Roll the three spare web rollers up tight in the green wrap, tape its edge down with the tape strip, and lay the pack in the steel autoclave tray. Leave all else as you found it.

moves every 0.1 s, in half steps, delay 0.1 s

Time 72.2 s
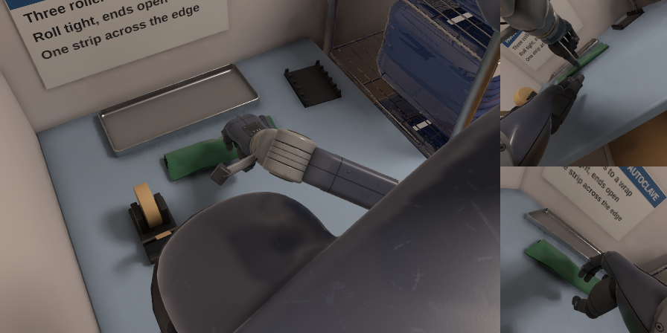C552 R492686405487596525458472586035t515522624i523572625m506572625r490540566l478539560e582664343 L505702360486595528542531415028t555396575i527356597m504350606r483355597l460377585e531648247

hold
R496510511498500500500m500501500
R489524520498500498500
R491530516 L500500498
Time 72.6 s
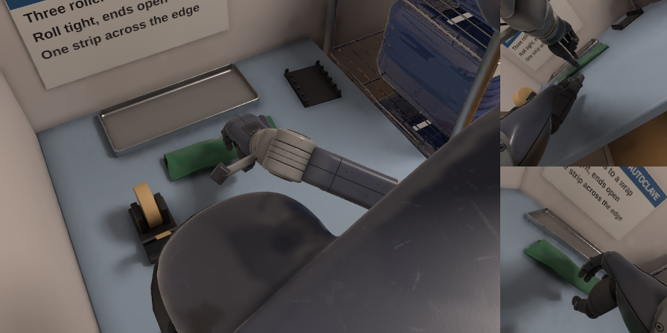C552 R492687406487596524458473586035t515522624i523572625m506572625r490540566l478539560e581664344 L505702360486595528542531415028t555396575i527356597m504350606r483355597l460377585e531648247

R497528507t500499500
R494514513
R490502526
R485498533
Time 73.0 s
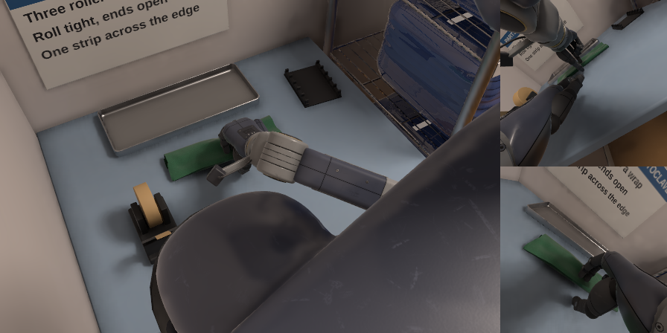C552 R489692411488596524458473587036t515521624i523572625m506572625r490540566l478539560e578663346 L505702360486595528542531415028t555396575i527356597m504350606r483355597l460377585e531648247

R485500533
R485500533
R485498533
R485498531
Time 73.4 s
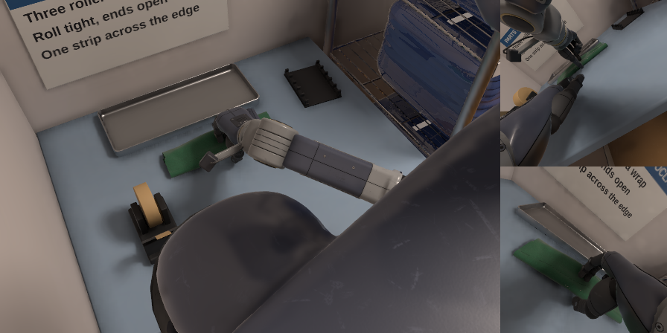C552 R486693418488596524458473586036t515521624i523572625m506572625r490540566l478539560e575661349 L505702360486595528542531415028t555396575i527356597m504350606r483355597l460377585e531648247

R487500529t500502500i500498500m500498500
R493500517t501510499i500496500m500495499r500500499l500500499
R500498502505500503500t501509499m500496499r500500497l501500497
R505500491507500503500t501507499
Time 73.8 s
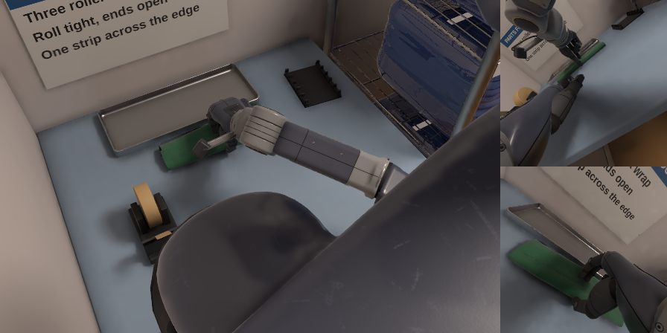C552 R483692424488596524458473586032t515524624i523570625m506571625r490540566l478539559e571659352 L505702360486595528542531415028t555396575i527356597m504350606r483355597l460377585e531648247

R504500489507500503500t500504500i500498500m500497500l501501498
R503498491507500503500t500503500i500498500m500497500r500501499l500501499
R503500493507500505500t500504499i500497499m500497499r500501499l500501499
R503500493509500505500t500506499i500496499m500496499r500501498
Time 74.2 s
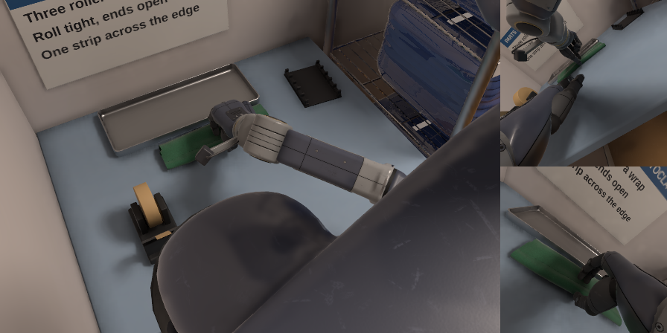C552 R484692422486595528458468585023t516530623i523567625m506567624r490540563l479539557e573660351 L505702360486595528542531415028t555396575i527356597m504350606r483355597l460377585e531648247

R505498493511500504500t500506498i500496499m500496499l500500499
R505498491511500506500t500506499i500497500l500500499
R505500491511500506500t500506499i499496500m500496500l500500499
Rt500506499r500500499
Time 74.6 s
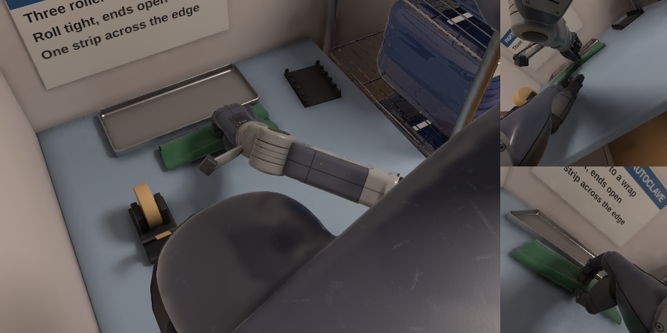C552 R484692421482592535460460583012t516536622i523563624m506563623r490541561l479540556e576662348 L505702360486595528542531415028t555396575i527356597m504350606r483355597l460377585e531648247

Rt501506498i499495499m500495499l500500499
R500496502493500495500t501507498i500495499m499495499r499501498
R499496506482500491500t501507498i500495499m499495499l500501498
R497494507478500492500t500503500i500498500m500498500r500501497
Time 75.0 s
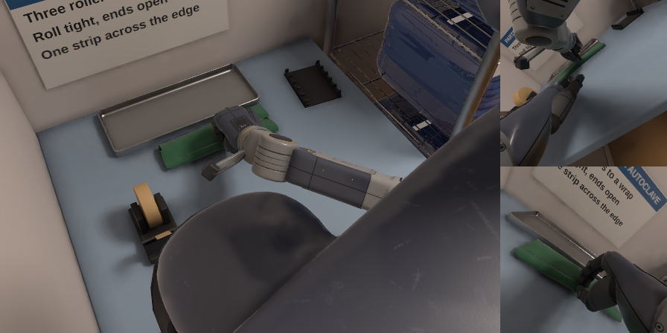C552 R485692421482592536460460582000t516543620i522558624m506557623r490541560l478540555e576662348 L505702360486595528542531415028t555396575i527356597m504350606r483355597l460377585e531648247

R497496507478500490500t500499501i500499500
R497494507473500486500t499496502i500501500m500503501r500499500l501499501
R497494509471500487500t499490503i501505501m500507502r500499505l500500503
R495494509471500487500t499483503i501511501m500512502r500499504l500499505
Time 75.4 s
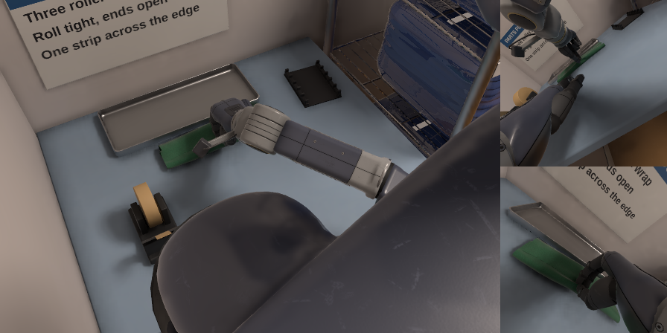C552 R484692422491598519457479588000t516543621i523557624m506556623r490542558l478541553e570659353 L505702360486595528542531415028t555396575i527356597m504350606r483355597l460377585e531648247

R495494509474500488500t499488502i501506501m500507501
R497494509478500490500t499487501i500511501m500509501r500500502l501499503
R497490507482500491500m500507501r500500502l501499502
R499476504489500496500t500495500i500505500m500507501r500500502
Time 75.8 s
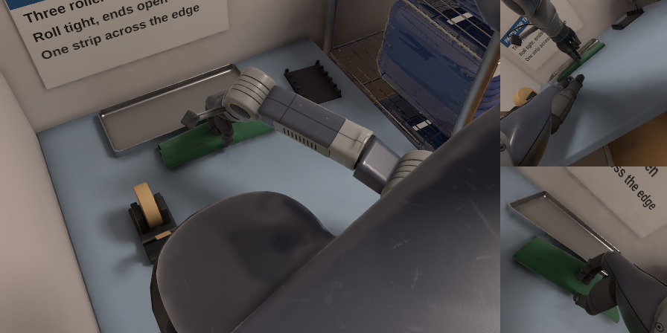C552 R483691424501600498456503590028t515526624i524569625m506568625r490541563l479539558e560651361 L505702360486595528542531415028t555396575i527356597m504350606r483355597l460377585e531648247

R502462498t500503500i500496500m500498500r500499503
R511458480502500500500t501510499i500496500m500496499r500500502
R516458461504500501500t500504500i500498500m500497500
R522460448504500501500t501505499i500497499m500498499
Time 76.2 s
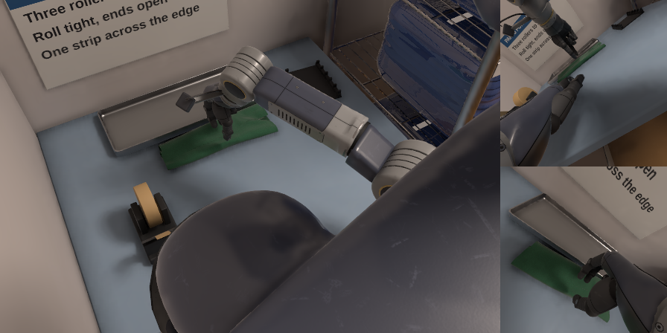C552 R484684422502600495456505590027t515527624i524568625m506569625r490540566l479539559e560651361 L505702360486595528542531415028t555396575i527356597m504350606r483355597l460377585e532648247

R522460441504500501500t501512496i499493498m500493498r500500498l500501498
R522462439504500501500t500501500i500499500m500499500r500499500l500501500
R521464446504500501500t500506499i500497500m500497500r500500498l500500499
R514478465t499491502i501503501m500502501r500500501l500500501
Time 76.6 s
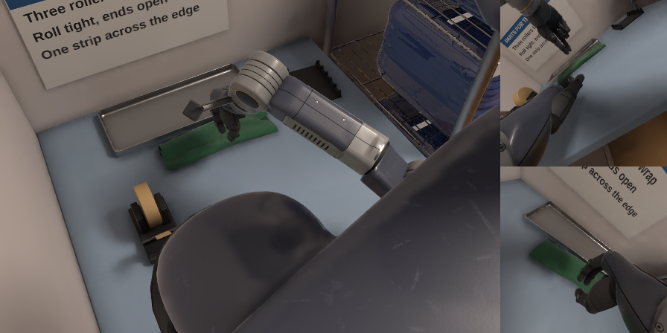C552 R489675410500600499456501590012t516536622i523563624m506564624r490540565l479539558e565656355 L505702360486595528542531415028t555396575i527356597m504350606r483355597l460377585e531648247

Rm500501501
hold
Rt500497501
R506498501
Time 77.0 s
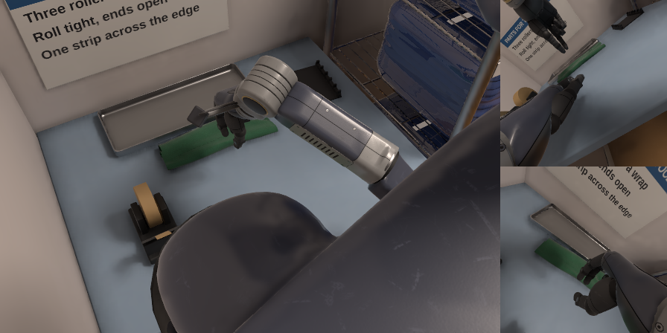C552 R490673406500600500456500590023t515528624i524566625m506566625r490540566l478539559e566657354 L505702360486595528542531415028t555396575i527356597m504350606r483355597l460377585e531648247

R539500514502496502500
R575504526505490503500
R593506531505488503500
R593504533503490504500
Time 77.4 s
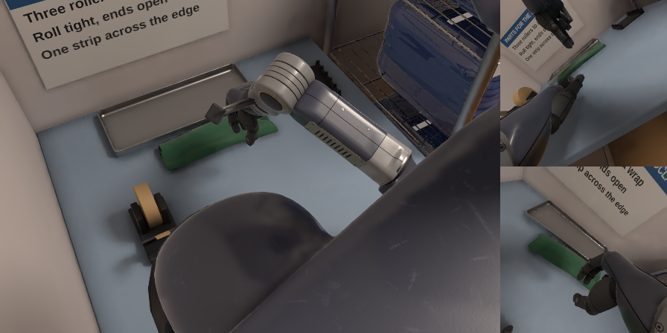C552 R501674410499600502452498588024t515527624i524566625m506566625r490540566l478539559e575661351 L505702360486595528542531415028t555396575i527356597m504350606r483355597l460377585e531648247

R591504533502490502500
R589506534504488501500 L497498507
R589506534504488501500 L487484543491500497500
R589504532504490501500 L479470581481498495500
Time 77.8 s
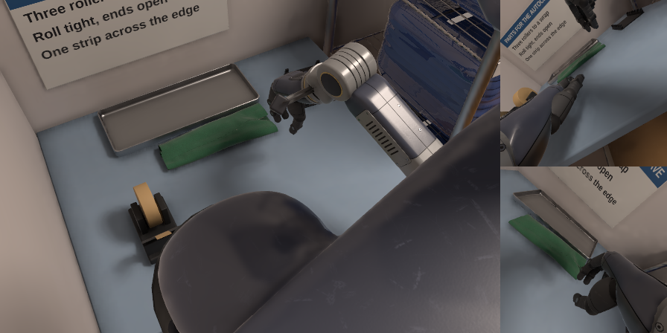C552 R521675418497600504445495583024t515527624i524566625m506566625r490540566l478539559e585664346 L505701362486595527543530415028t555396575i527357597m504350606r483355597l460377585e528652251

R580504529504492501500 L479466589479500495500
R571506526502492502500 L481470578481502495500
R556504519502492502500 L482472572483500497500
R530500507 L479474566483500497500
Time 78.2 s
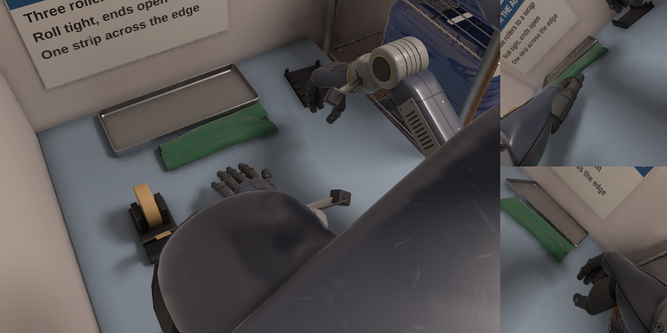C552 R536676425495600506440492579024t515527624i524566625m506566625r490540566l478539559e589665344 L500695379490599514543517411028t555396575i527357597m504350606r483355597l460377585e512664270

L475476565483500497500
R500498498 L472476574479498497500e405474636
L468474587475498496500
L467474593473498495500
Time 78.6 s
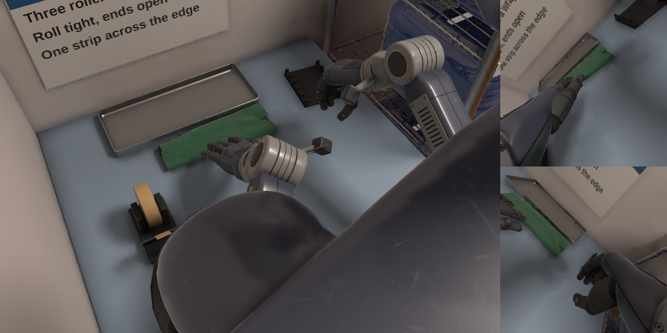C552 R540676426495600507438491578024t515527624i524566625m506566625r490540566l478539559e590665343 L495691393491600499544503410028t555396575i527357597m504350606r483355597l460377585e487663299

L464478587473496496500
L474492563481498497500
L488516526
L496534501500500500500
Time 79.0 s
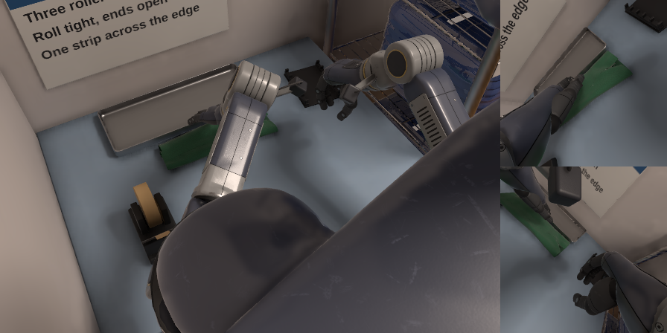C552 R540676426495600507438491578024t515527624i524566625m506566625r490540566l478539559e590665343 L488687411495598479546483413028t555396575i527357597m504350606r483355597l460377585e478650325

L499538496
L504530489
L513516471
L520502460
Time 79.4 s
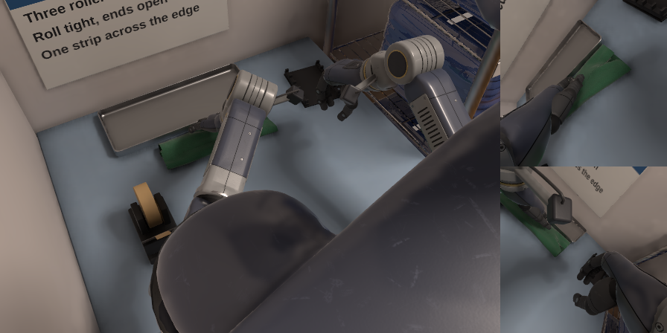C552 R540676426495600507438491578024t515527624i524566625m506566625r490540566l478539559e590665343 L488695411495597478546483413028t555396575i527357597m504350606r483355597l460377585e480652324

L521500454m500497495
L521500454m500500499
L521500454m500499498
L521500456m500499497
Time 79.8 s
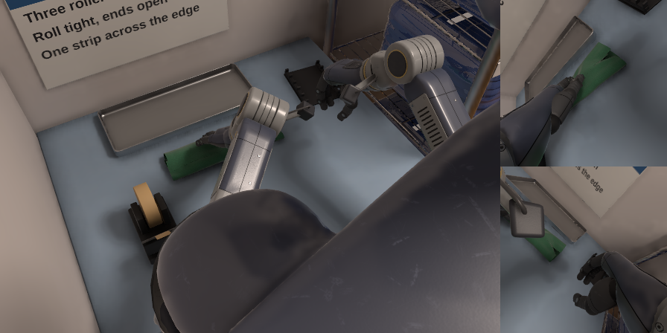C552 R540676426495600507438491578024t515527624i524566625m506566625r490540566l478539559e590665343 L493695401495598479546484413028t555396575i527356597m504350606r483355597l460377585e482658314

L521500456m500494491
L521500456m500494490
L521500456m500495490e505512471
L514500465m500499498
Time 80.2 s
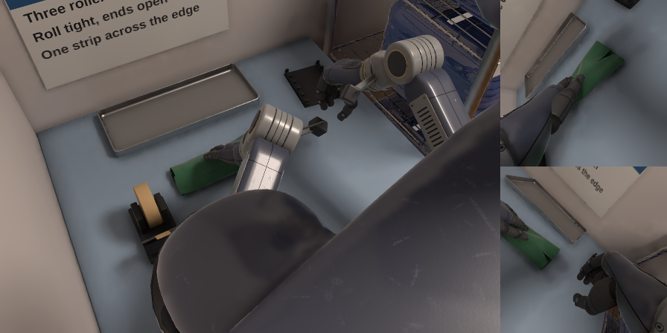C552 R540676426495600507438491578024t515527624i524566625m506566625r490540566l478539559e590665343 L497695393495598479546484412030t555396575i527356596m504346602r483355597l460377585e484660309

L507500483m500502503
Lm500500502
Lm500502503
Li500502502
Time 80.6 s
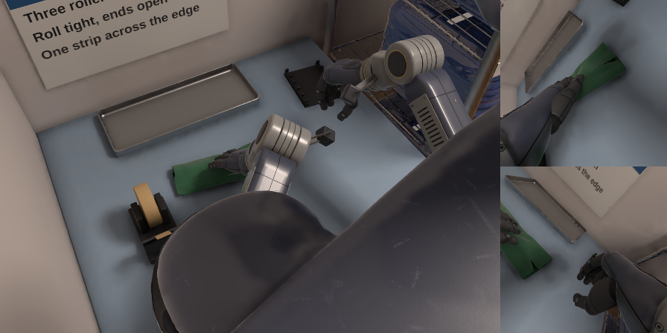C552 R540676426495600507438491578024t515527624i524566625m506566625r490540566l478539559e590665343 L499695388495598479546484413031t555396575i527356596m504345600r483355597l460377585e485662305

hold
hold
hold
hold
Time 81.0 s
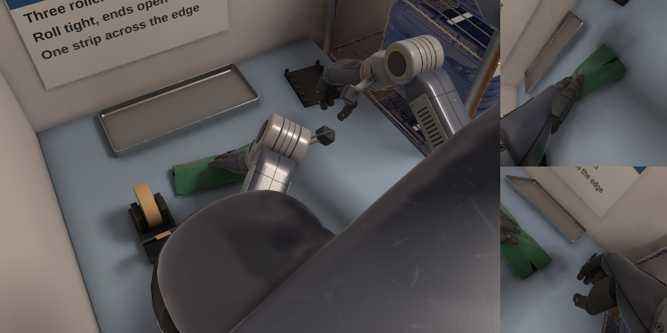C552 R540676426495600507438491578024t515527624i524566625m506566625r490540566l478539559e590665343 L499695388495598479546483413030t555396575i527357597m504346602r483355597l460377585e485662306

hold
L506500487503500493500
L512502476506500487500
L515504469508500485500i500501502
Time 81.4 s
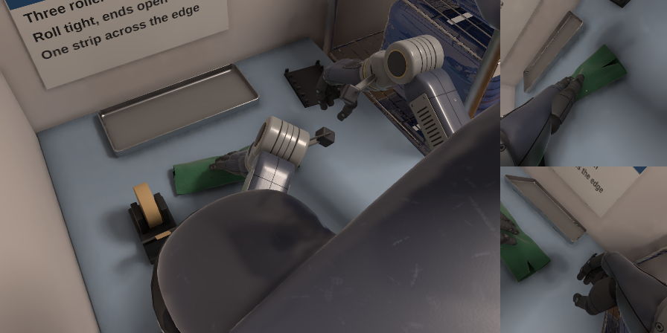C552 R540676426495600507438492578024t515527624i524566625m506566625r490540566l478539559e590665343 L500695386499598481545484412030t555396575i527357597m504346602r482354596l460377585e487663301

L517504469506500485500
L519504466502500489500
L520504462501500494500i500501500r500502503
L522504460i500499498
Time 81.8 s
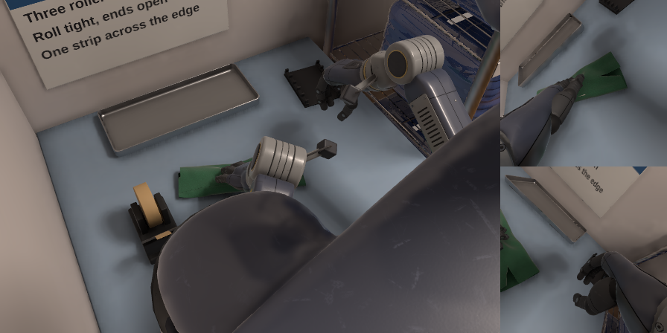C552 R540676426495600507438491578024t515527624i524566625m506566625r490540566l478539559e590665343 L504695380506599486543485411030t555396575i527358599m504346601r482352593l460377585e493665291

L521504458i500499498m500501502r500504505
L519504458m500502502r500505506
L521504458r500505507
L521506458m500503503r501506508
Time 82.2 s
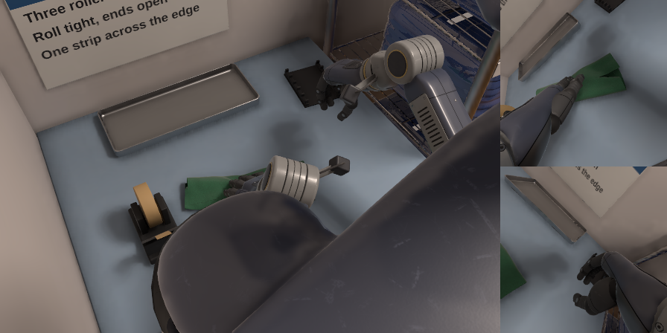C552 R540676426495600507438491578024t515527624i524566625m506566625r490540566l478539559e590665343 L508695372506599487543485411030t555396575i527357597m504345600r482352594l460377585e498666284

L521506458r501507508
L523506456m500504505
L521502458m500505506
L512484476m500505506
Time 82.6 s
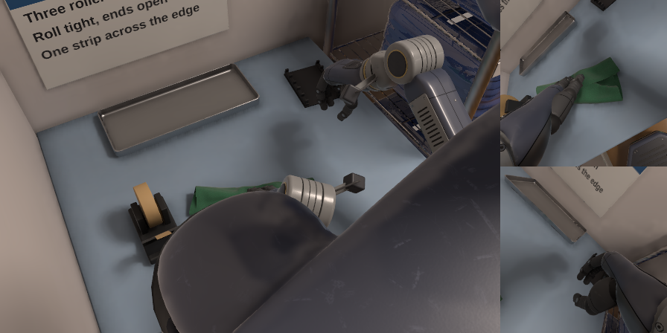C552 R540676426495600507438491578024t515527624i524566625m506566625r490540566l478539559e590665343 L513695364506599487544486411030t555396575i527357597m505345600r482355598l460377585e506665275

L503466493
L500466500502500500500m499501502r501500500
L501482496511498504500m500498498r500497496
L505504491520498509500r500496496
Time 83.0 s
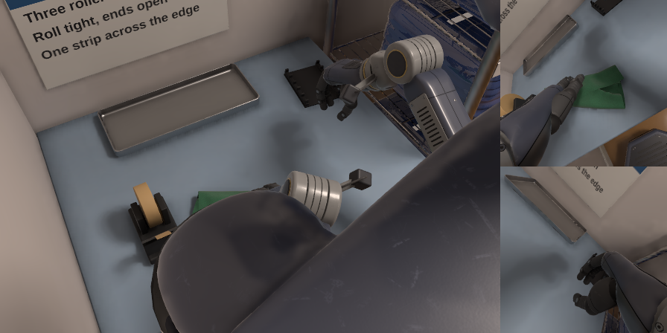C552 R540676426495600506438492578024t515527624i524566625m506566625r490540566l478539559e589665343 L514689363505599490544488411029t555396575i527357597m504348604r483358601l460377585e507665273

L506520487527500514500
L508526485529500515500m500501500r500499499e557460405
L506528485529500515500
L506528487531500515500m500496495
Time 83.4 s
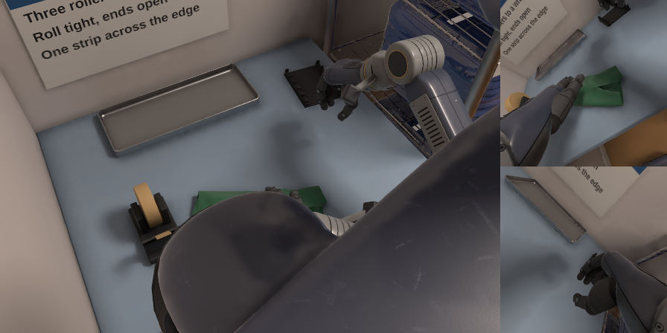C552 R540676426495600507438491578024t515527624i524566625m506566625r490540566l478539559e590665343 L515694361494599510544511411027t555396575i527357597m505352608r483355598l460377585e518657254

L506528487531500515500
L506530485529500513500
L508528486526500512500
L507516491517502507500m500501500
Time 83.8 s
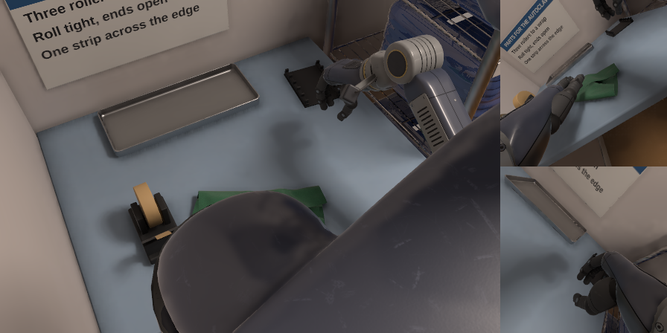C552 R540676426495600507438491578024t515527624i524566625m506566625r490540566l478539559e589665343 L515701359484594531542535416028t555396575i527357597m505349605r483355598l460377585e521650244

hold
L500500500m500497496
hold
L498498498498500500500
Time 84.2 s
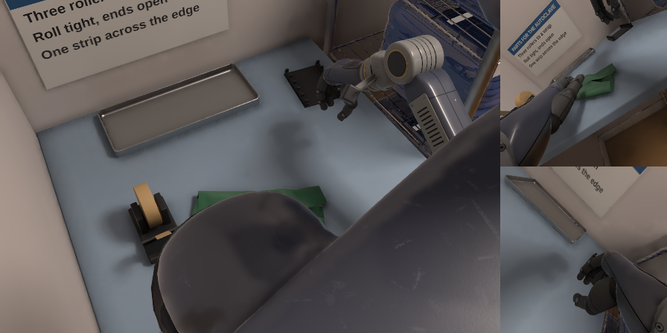C552 R540676426495600507438491578024t515527624i524566625m506566625r490540566l478539559e589665343 L516701359484593534541538417027t555396575i527357597m505352608r483355598l460377585e521650243

L484488503487506498500
L469476509477514496500
L462468515475520494500
L464468514472522493500
